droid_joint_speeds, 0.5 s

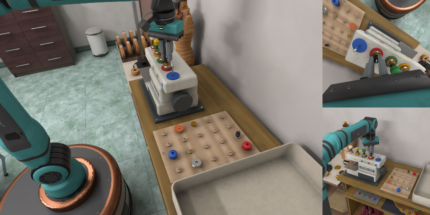R joints 11 -5 101 0 84 -41, 593 -104 213, 0 0 -100, -50 87 0, 12. Camera 300 -634 530, 32 67 -67, 87 -49 -8

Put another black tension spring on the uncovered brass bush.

[0.00, 0.00, 0.00, 0.00, 0.00, -0.02, 0.75]
